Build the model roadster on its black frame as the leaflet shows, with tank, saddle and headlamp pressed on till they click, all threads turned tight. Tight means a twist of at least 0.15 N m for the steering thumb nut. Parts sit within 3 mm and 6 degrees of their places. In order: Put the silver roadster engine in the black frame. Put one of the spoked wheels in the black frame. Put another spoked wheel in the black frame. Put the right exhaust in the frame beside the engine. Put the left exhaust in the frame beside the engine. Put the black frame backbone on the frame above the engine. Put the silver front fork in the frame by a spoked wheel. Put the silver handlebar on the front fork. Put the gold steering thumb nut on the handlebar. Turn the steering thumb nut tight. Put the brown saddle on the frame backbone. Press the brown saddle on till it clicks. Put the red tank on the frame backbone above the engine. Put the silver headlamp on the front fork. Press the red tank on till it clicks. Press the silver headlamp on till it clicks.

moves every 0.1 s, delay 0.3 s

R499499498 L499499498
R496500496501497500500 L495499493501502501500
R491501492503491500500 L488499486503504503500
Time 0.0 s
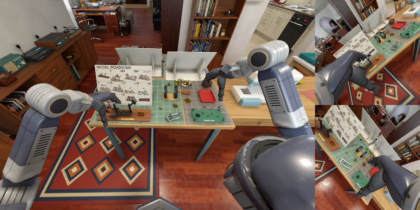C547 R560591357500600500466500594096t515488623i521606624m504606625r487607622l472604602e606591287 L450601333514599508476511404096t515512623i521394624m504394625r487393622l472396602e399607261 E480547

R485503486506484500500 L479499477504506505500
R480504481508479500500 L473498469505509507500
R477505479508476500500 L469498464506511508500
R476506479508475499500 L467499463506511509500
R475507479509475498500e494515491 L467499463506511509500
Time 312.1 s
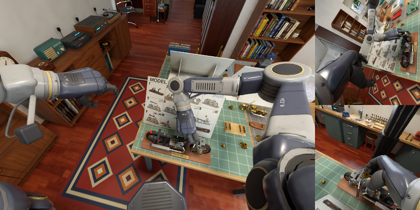C552 R540629307540591491487495401028t515526625i524568626m507568625r490540566l479539560e587561316 L458574312505593537414523454038t515489624i515417625m506456574r490460566l478461559e373559247 E495552

Rt500505500i500498499m500495500
Rt500504499i499496499m500498499
Rt501512496i499492497m499495497r500500498l500501498
Rt502518494i498489497m499492496r500500497l501500497
Rt502514495i499491497m499494497l501501497
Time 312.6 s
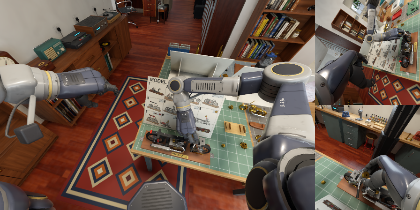C552 R540629307540591491487495401019t515530625i524564626m507564626r490540566l479539560e588561316 L458574312505593537414523454038t515489624i515417625m506456574r490460566l478461559e373559248 E495552

R501501501501501500500t502513496m500494498r500500497l501501497
R501501501505511498500i498491497r500500497
R501502500510523496500l500500498e516489491
R501502500514533496500r500500497l500500498
R501501501517540496500e530484478
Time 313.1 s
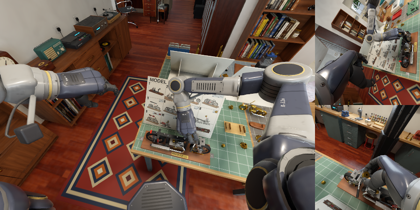C552 R540629307541591491480499402017t514531624i524563626m506563625r490540562l479540555e589560315 L458574312505593537414523454038t515489624i515417625m506456574r490460566l478461559e373559247 E495552

R501501501519542496500t503515495i499490497r500501497l500501498e529479475
R501502502520543496500i499491498l500501498
R501502502520543496500t503516495i499490497m500493497r500501498e521472473
R501501501519542496500t503518494i498489496l500501498e518475474
R501502501518542496500t502516495r499501499e515484477
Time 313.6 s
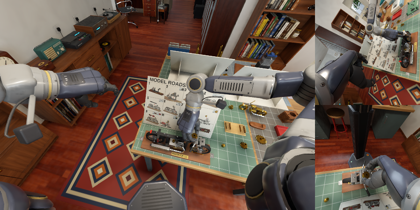C552 R540629307542590490427527438017t514531624i524563626m506563625r490541558l479541553e602554306 L458574312505593537414523454038t515489624i515417625m506456574r490460566l478461559e372559247 E495552

R501502502518541496500t503519494i498489496m499492497e512494482
R501501502518539496500r499501499e507498490
R501501502517537496500r500501499
R501502502517536496500t504519494e491497513
R501502502517537496500
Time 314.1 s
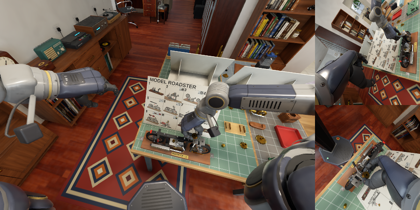C552 R540629307542590489412543519016t514531624i524562625m506563625r490542556l478542551e613546291 L458574313505593537414523454038t515489624i515417625m506456574r490460566l478461559e373559248 E495552

R501501502517538496500
R501501503518540496500
R501501503519541496500
R501502503517537496500e444524549
R501502503514529496500e444509541
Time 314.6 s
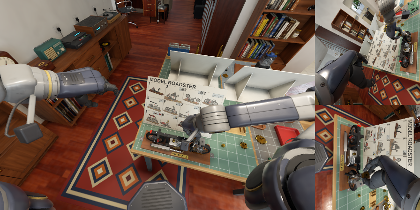C552 R540629307541591489459529587016t514531624i525562625m506563625r490543556l478542550e606551301 L458574313505593537414523454038t515489624i515417625m506456574r490460566l478461559e372559248 E495552

R502501503508516497500
hold
Re485499508
hold
hold
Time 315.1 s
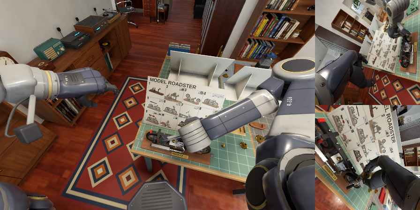C552 R540629307540591490501510599016t515531624i525562625m506563625r490543556l478542550e591556314 L458574313505593537414523454038t515489624i515417625m506456574r490460566l478461559e373559248 E495552

R501502503499499499500t502514496i498492498m500495498
R501502503498497499500t501504499i499498499m500499499
R501502503495491501500t500499500i500501500m500501500
R502502503492483502500t500498500i500502500m500503500
R502502502487471503500t500498500i500504500m500504500
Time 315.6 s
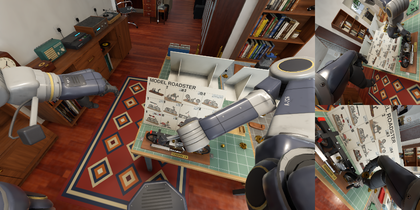C552 R540630307541590490499511599017t515531624i524563625m506562625r490543556l478542550e590556315 L458575313505593537414523454038t515489624i515417625m506456574r490460566l478461559e373560247 E495552

R502502501482462504500t500498500i500504500e535471467
R502502501482461505500e535482463
R502502501483464505500t500498499e526495469
R501502502484466505500e521507476
R500501502484466505500t500499500i500501500m500501500r500500503l500499503e511508486
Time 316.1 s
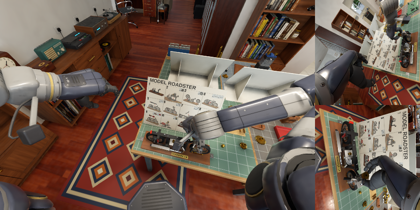C552 R540630307543590490447534578025t515527624i524567625m506567625r490543556l478542550e607546299 L458575313505593537414523454038t515489624i515417625m506456574r490460566l478461559e373560247 E495552

R500502502484466504500r500499504
R501502502483464504500r500498507l501498506
R502501501482461505500l500499503
R502501501481459505500i499500500m500501501r500501503l501498503
R501502502481457505500r500500502l501499503
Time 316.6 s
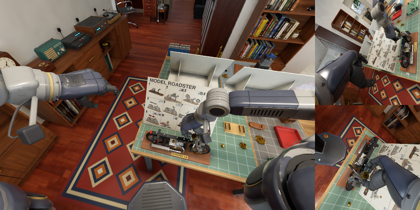C552 R540631307542590490412544517028t515525624i524568625m506568625r490541560l478541554e614550291 L458575313505593537414523454038t515489624i515417625m506456574r490460566l478461559e372560247 E495552

R501502502480456505500r500500502e474515532
R501501502480456505500r500499503l500500502
R501502501480456505500r500499501e464507534
R501502501480456505500r500499501l500500501
R501501502482460504500e461505528
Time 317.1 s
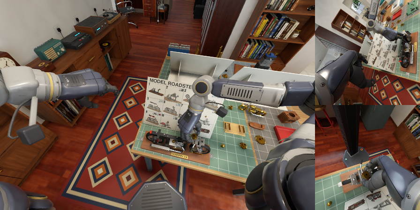C552 R540631307541591491429525434028t515525624i523568625m506569626r490541565l479539559e604560304 L458575313505593537414523454038t515489624i515417625m506456574r490460566l478461559e372560247 E495552

R501502501485466503500e463502523
R501502502490478502500e475495515
R502502502496491501500
R502502501499498500500
hold
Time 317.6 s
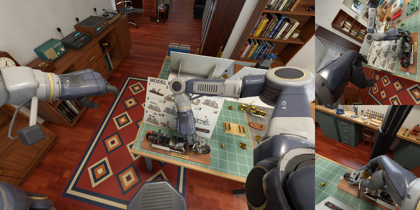C552 R540631307541591491484497401028t515525624i523568625m506569626r490540566l479539560e590563315 L458575312505593537414523454038t515489624i515417625m506456574r490460566l478461559e373560247 E495552

hold
hold
hold
R500502502
hold
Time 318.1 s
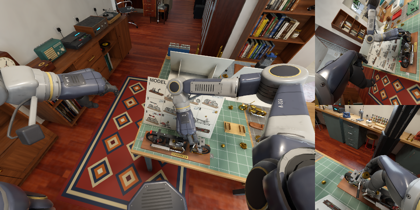C552 R540630307541591491488495401028t515525624i523568625m506569626r490540566l479539560e587562316 L458575312505593537414523454038t515489624i515417625m506456574r490460566l478461559e373559247 E495552

hold
Ri500499500m500499500
Rt500505500i500495500m500494500
hold
Ri500495500m500494500
Rt500504500i500495500m500494500
Rt500504499i500497499m500497498
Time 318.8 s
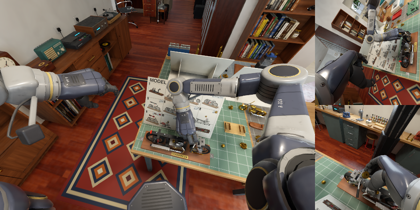C552 R540630307541591491488495401023t515527624i523566626m506565626r490540566l479539560e587562316 L458575312505593537414523454038t515489624i515417625m506456574r490460566l478461559e373559247 E495552

Rt501512496i499495498m500495497r500500498l500501498
Rt502520493i499492497m500492495r500500497l501500497
Rl501500497
R501501501503508499500t502519494i499490497m500490496r500500497l501501497
R501500501508520498500i498490497r500500497l501500497
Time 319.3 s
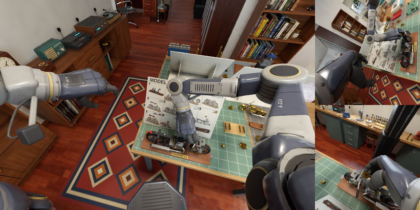C552 R540630307541591491488495401017t515531624i524563625m506562625r490540564l479539558e587562316 L458575312505593537414523454038t515489624i515417625m506456574r490460566l478461559e373559247 E495552

R501500501513530497500r500500497l500500498e523487486
R501500501517538496500r500500497l500500498
R501501501519542496500e530480476
R501501501520542496500r500501497l500501498
R501501501520542496500
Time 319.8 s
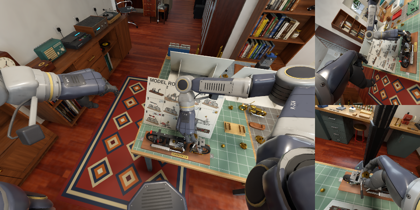C552 R540631307541590490448514416017t515531624i524562625m507562625r490540560l479539554e598559309 L458575312505593537414523454038t515489624i515417625m506456574r490460566l478461559e373560247 E495552

R501501501519543496500e519472474
R501501502518542496500r499501499l500501499
R501501501518540496500e510482482
R500501501518539496500e512504486
R500501502517538496500t503519494r500502499l500501499e505511496
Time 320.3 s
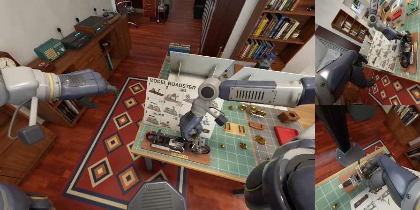C552 R540631307542590490409541488017t515531624i524563625m507562625r490541557l479541552e611547295 L458575313505593537414523454038t515489624i515417625m506456574r490460566l478461559e372560247 E495552

R501501502517538497500
R501501502517538496500
R500501502517538496500
R500502503518540495500
R501502503519542495500
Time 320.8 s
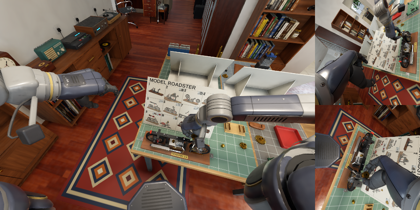C552 R540630307541590490432538562017t515531624i524562625m507562625r490543556l478542551e613550292 L458575313505593537414523454038t515489624i515417625m506456574r490460566l478461559e372560247 E495552

R501501503518538495500e444525552
R501501502515532495500e440510546
R501501503510520497500e454502531
hold
hold
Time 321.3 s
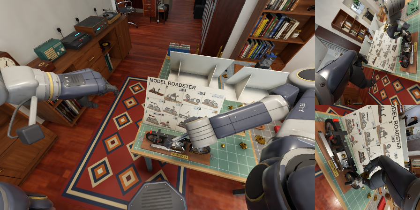C552 R540630306540591490494514599017t515531624i524562625m507562625r490543556l478542551e594559312 L458575313505593536414523454038t515489624i515417625m506456574r490460566l478461559e372560247 E495552

hold
R501501503499499499500t503516495i499492498m499492497e487495508
R501501503498497499500t501507498i500497499m500497499e488490507
R501501502495491500500t500499500i500501500m500501500
R501501502492483502500t500498500i500502500m500502500
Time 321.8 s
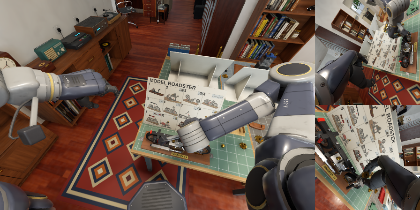C552 R540630307541591490500511599017t515530624i524562625m506562625r490543556l478542551e590558315 L458575313505593537414523454038t515489624i515417625m506456574r490460566l478461559e372560247 E495552

R502502502487471504500t500497500i500503500m500503500e528475477
R503502501482461504500t500497500i500504500m500504500
R503502501481460504500e534482463
R502502501483464505500t500499500m500503500r500499502l500499501e529501467
R501502502484466505500r500499504l501497503e519502477
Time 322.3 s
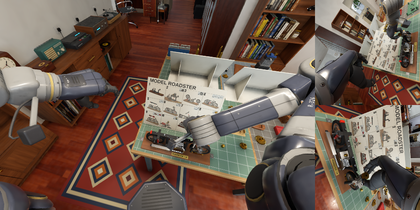C552 R540631307542590490466526590023t515527624i524565625m506565626r490543556l478542551e599550308 L458575313505593537414523454038t515489624i515417625m506456574r490460566l478461559e373560247 E495552

R501502502484465505500i500501500l500498504
R501501502483464505500r500499506l501498506
R501501502483463504500
R501502502482461504500r500499504l501500504
R501502502481459505500r500499503l500500502
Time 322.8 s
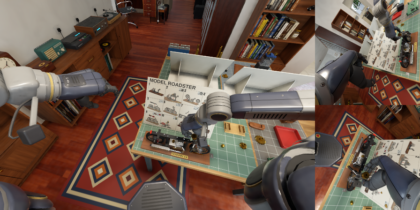C552 R540630307541590490414542529028t515526624i524568626m506568626r490541561l478539555e614546290 L458575313505593537414523454038t515489624i515417625m506456574r490460566l478461559e372560247 E495552

R502501502480456505500r500500502
R501501501479454505500r500500501l500500501
R501502501478453505500e465517536
R501502502480455505500e461505535
R501502502483462504500
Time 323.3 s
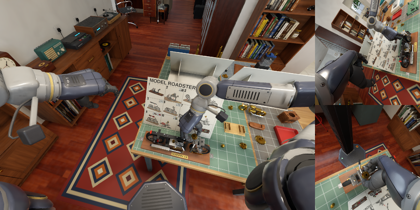C552 R540630307541591490422529445028t515526624i524568626m506568626r490540566l478539559e607558301 L458575313505593537414523454038t515489624i515417625m506456574r490460566l478461559e372560247 E495552

R501502501487472503500e470504521
R501502501493486501500
hold
R502502501500500500500
hold
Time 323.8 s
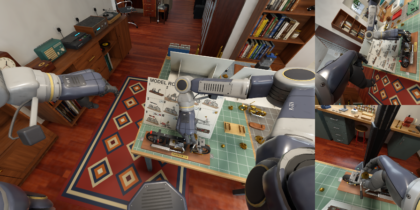C552 R540630307541591490468504405028t515526624i524568626m506568626r490540566l479539559e593562313 L458576312505593537414523454038t515489624i515417625m506456574r490460566l478461559e373560247 E495552

Rt500504500i500494500m500494500
hold
Rt500504500i500494500m500494500
Rt500504501i500494500
Rt500501500i499498500m500498499
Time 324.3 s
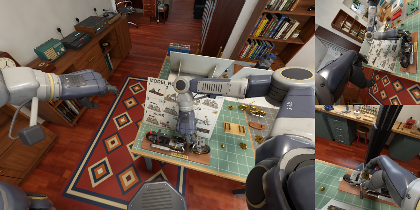C552 R540631307541591490468504405021t515528624i524564626m506564626r490540566l479539559e593562313 L458575312505593537414523454038t515489624i515417625m506456574r490460566l478461559e373560247 E495552

Rt501509497i499496498m500495497r500500499l500500499
Rt502516494i498493497m500492496r500500497l501500497
Rt501514496i499494498m500493498
R501501502502503500500t501514496i499493498m500493498r500500497l501501497
R501502502507514498500r500500497l501501498
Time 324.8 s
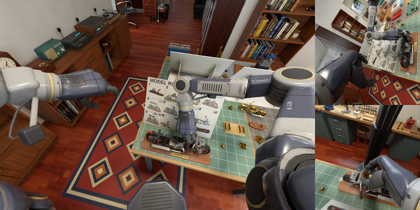C552 R540631307541591490468504405017t515530624i524562625m506562625r490540565l479539558e593562313 L458575312505593537414523454038t515489624i515417625m506456574r490460566l478461559e373560247 E495552

R502502502512527497500i499492498m499492497l500500498e519488486
R502502502517537496500r500500497l500500498
R502502502520543495500t502515495i498491497m499491496l500500498e530479473
R501502502521545495500t502517495i498491497m500490496r500501497l500501498
R501502502521545496500t503518494i498490496l500501498e522471472
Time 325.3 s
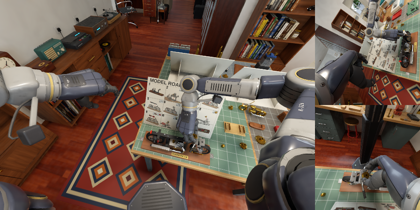C552 R540630307541591490443517420016t515531624i524561625m506562626r490540561l479540555e598560309 L458575312505593537414523454038t515489624i515417625m506456574r490460566l478461559e373560247 E495552

R501502502520544496500r500501498
R502502502519541496500l500501499e510481482
R501502502518539496500e505489490
R501502502517538497500r499501499l500501499e501495498
R502502502516537496500
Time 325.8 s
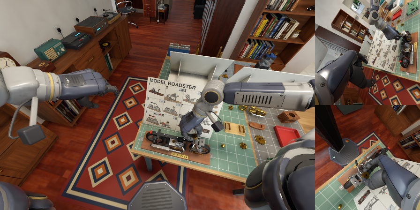C552 R540631307542590490410543507016t515531624i525561625m506561625r490541557l478541552e613547292 L458575313505593537414523454038t515489624i515417625m506456574r490460566l478461559e373560247 E495552

R502502502516536496500
R501501502517537496500
R501501502518540496500
R501502502519542495500
R501502502518538495500e445531550
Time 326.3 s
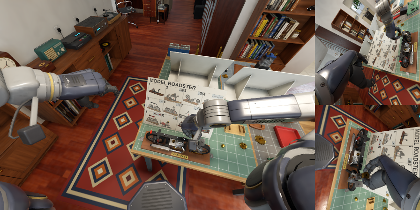C552 R540631307542590489443535575016t515531624i525561625m506561625r490542556l478542551e610549296 L458575313505593537414523454038t515489624i515417625m506456574r490460566l478461559e373560247 E495552

R502501502515531496500e445514541
R502501502509519497500
Re476501515
R502502502500502499500t506519494i497491497r500501499
hold
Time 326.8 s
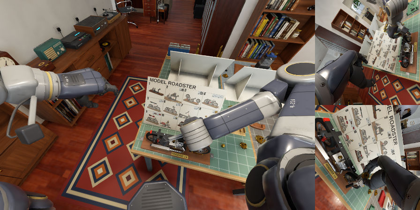C552 R540631307541591490499511599016t512531624i525560625m507562626r490542556l478542551e591559314 L458576313505593537414523454038t515489624i515417625m506456574r490460566l478461559e373560247 E495552

hold
Rt508519494
hold
R502502502
R503502502
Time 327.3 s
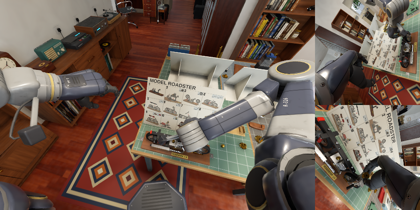C552 R540631307542590490501511599016t512531624i524561625m507562626r490543556l478542551e590558315 L458576313505593537414523454038t515489624i515417625m506456574r490460566l478461559e373560247 E495552

hold
hold
R502502502500499501500t506515496i498492498m499492497e490498505
R502502502499497501500t502506499i499497499m500497499e491491505
R502502502495491502500t500499500i500501500m500501500e501488498
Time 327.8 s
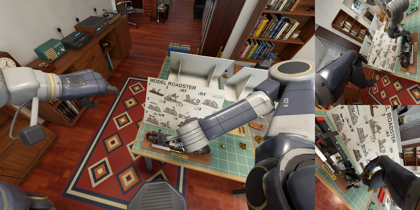C552 R540631307542590490501511599016t513531624i524561625m507562626r490543556l478542551e590558315 L458576313505593537414523454038t515489624i515417625m506456574r490460566l478461559e373560247 E495552

R502502502492484502500t500498500i500502500m500502500
R502502502489475503500t500497500i500503500m500503500
R502502502485468504500t500497500i500504500m500504500
R502502501484466504500t500497500e531481468
R502502501484466504500t500499500m500504500r500500501l500500501e528496469
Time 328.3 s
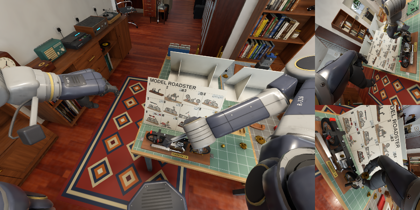C552 R540631307541590490476522595021t513527624i524564625m506564626r490543556l478542551e599550308 L458575312505593537414523454038t515489624i515417625m506456574r490460566l478461559e373560247 E495552

R501502502484466505500t501500500i500502500m500502500r500498504l500498504
R500501503484466505500r500497505l500499503e512497484
R500501503485466505500r500498506l500499504e509511491
R501501502484466505500t501500500e503517499
R502502502483463504500l501498504
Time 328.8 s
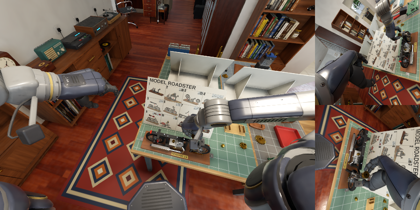C552 R541631307542590489428540557028t514526624i524567625m506568626r490541558l478541553e612545293 L458575313505593537414523454038t515489624i515417625m506456574r490460566l478461559e372560248 E495552

R502502501482459504500r500500502
R501501501480456505500r500500502l501499503
R501501502478453505500r500500502
R501502502478452505500r500500502e467516537
R501502502478453506500e460508538
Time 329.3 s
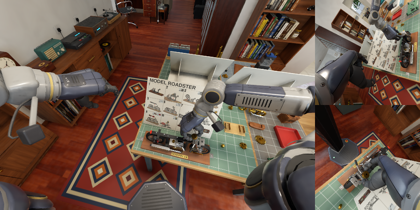C552 R540631307542590490411538473028t515526624i524568625m506568626r490540564l479539558e612556295 L458575313505593537414523454038t515489624i515417625m506456574r490460566l478461559e372560247 E495552

R501502502480457505500e462502533
R501502501484464504500
R501501501490476502500
R501501502496489501500
hold
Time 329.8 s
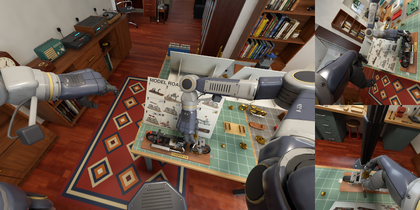C552 R541630307541591490462507408028t515526624i524568625m506568626r490540566l479539559e595562312 L458575312505593536414523454038t515489624i515417625m506456574r490460566l478461559e373559247 E495552

hold
hold
Rt500504500i500495500m500494499
hold
R501502501t500504500i500495500m500494500
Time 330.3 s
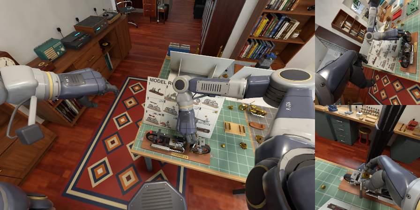C552 R540630307541591490471503404028t515526624i524568625m506568626r490540566l479539559e592563313 L458575312505593537414523454038t515489624i515417625m506456574r490460566l478461559e373559247 E495552

Rt500504500i500495500m500501500
Rt500499500i500495500
Ri500499500m500498499
Rt501507498i499496498m500494498r500500499l500500499
Rt501514496i498494497m500491497r500500497l501500497
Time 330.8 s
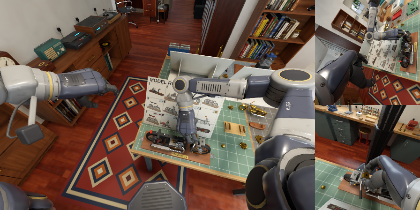C552 R541630307541591490471503404020t515529624i524562626m506565626r490540566l479539559e592563313 L458575312505593537414523454038t515489624i515417625m506456574r490460566l478461559e373559247 E495552

R501502502502507499500t501512497
R500502501508519498500t501512496i499493498r500500497e513490492
R500502501514531497500m499492497r500500497l501500497
R500502501518540496500t502514496m499491497e529483477
R500502502520545496500t505516495m499490496r500500497
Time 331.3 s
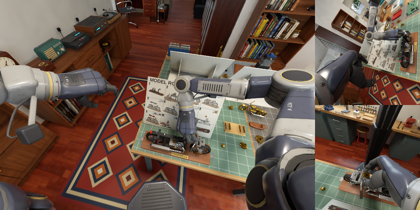C552 R541630307542590490459509409017t514531624i524561625m507563625r490540563l479539557e595562311 L458575312505593537414523454038t515489624i515417625m506456574r490460566l478461559e373559247 E495552

R501502502521546496500t507518495i498493498m499490496r500501497l500500498e529477469
R500502502521545496500
R500502503520544496500t510518495m500489496r500501498l500501498e514470477
R500502504519542496500r500501498
R501502504518540496500t514518495l500501499e504491491
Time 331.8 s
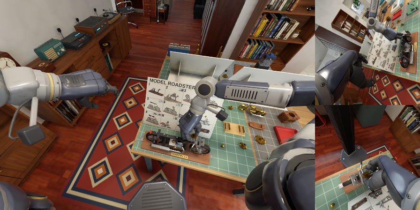C552 R540631307541590490413536467014t509532623i525559625m506563625r490540559l479539553e609556299 L458575313505593537414523454038t515489624i515417625m506456574r490460566l478461559e372560247 E495552

R501502501517539496500i497491497r499501499l500501499e504508498
R501502500517538496500i497489496m499493497r499501499
R501502498517537496500t514517494i497488495m499497498l500501499
R500501498517538496500t514517494i498487495m500499499r500502499
R499502499518541496500
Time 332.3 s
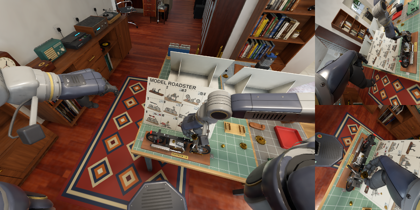C552 R540631307541591490426540555011t509533623i524562626m506556623r490542557l479541551e614550290 L458575312505593536414523454038t515489624i515417625m506456574r490460566l478461559e372560247 E495552

R499502501519541496500
R499502501517537496500t517516495e441521552
R498502500513529496500e439505545
R498502500507516497500t508515496i497489497m500495499
hold
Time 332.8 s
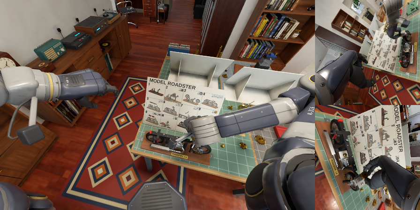C552 R540630307540591490487516598008t508536622i525561625m506556622r490543556l478541551e598560308 L457575312505593536414523454038t515489624i515417625m506456574r490460566l478461559e372560247 E495552

R498503500
Rt511514496i497487496m499496499
hold
R499503501498499500500t510507498i498493497m500501500r500499502l500499501e486498507
R499503500497496500500t510495502i499502499m501509502r500498506l501498505e490491506
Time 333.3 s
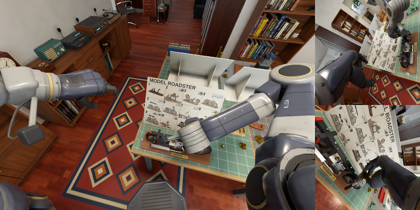C552 R540630307540591491501509600004t506539622i525561626m506554623r490543556l478541551e591560314 L458575312505593537414523454038t515489624i515417625m506456574r490460566l478461559e372560247 E495552

R499503500495490501500t510488503i500507500m501514503r500499506l501497506
R499503501491482501500t511487503i499507500m501514503r500499504l501499507
R500502501486471502500t512489502i499506500m500508501r500500502e525474480
R503502502482463504500t506494500i500502500m500502500r500500502
R504502502483463504500t500499500r500500502e533479464
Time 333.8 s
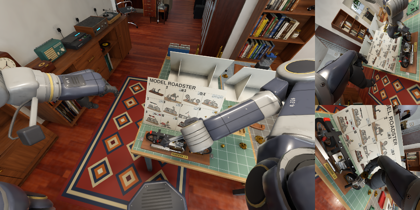C552 R540631307541591491485517597024t513528624i524567626m506566625r490542562l479539557e595554311 L458576312505593537414523454038t515489624i515417625m506456574r490460566l478461559e372560247 E495552

R503502502485466504500t498502500i500499500r500500502e526500470
R502502502484466504500t497502500i500499500e519503477
R501502502483465504500r500499501
R501501502483464505500t499501500r500499501
R501501503483463505500
